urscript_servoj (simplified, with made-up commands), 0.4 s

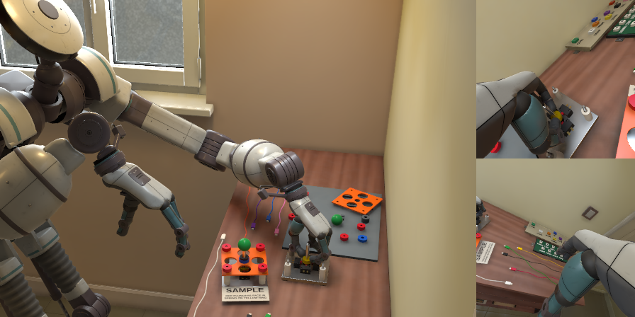R joints 83 65 -30 126 -112 98 -135, 618 -331 319, 0 0 -100, 100 0 0, 119, tips 21 -14 152, 30 130 154, 6 130 155. L joints 73 32 -44 95 41 -75 30, 830 110 37, -2 -8 -100, -97 24 0, 7, tips 25 -38 133, 27 -74 136, 9 -55 81. Torso joints 465. Base. Camera 1216 -1279 1059, -35 82 -45, 92 40 1
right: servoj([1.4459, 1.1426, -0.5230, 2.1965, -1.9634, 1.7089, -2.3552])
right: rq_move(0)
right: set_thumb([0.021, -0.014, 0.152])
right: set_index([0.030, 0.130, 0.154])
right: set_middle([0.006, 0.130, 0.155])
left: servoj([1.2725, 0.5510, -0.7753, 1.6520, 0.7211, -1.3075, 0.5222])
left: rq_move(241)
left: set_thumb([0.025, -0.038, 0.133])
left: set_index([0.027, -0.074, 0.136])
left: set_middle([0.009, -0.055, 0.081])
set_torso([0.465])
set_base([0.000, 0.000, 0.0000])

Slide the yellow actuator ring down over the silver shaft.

left: servoj([1.2626, 0.5498, -0.7774, 1.6464, 0.7140, -1.2950, 0.5200])
left: rq_move(255)
left: set_thumb([0.024, -0.042, 0.132])
left: set_index([0.028, -0.070, 0.134])
left: set_middle([0.009, -0.055, 0.082])
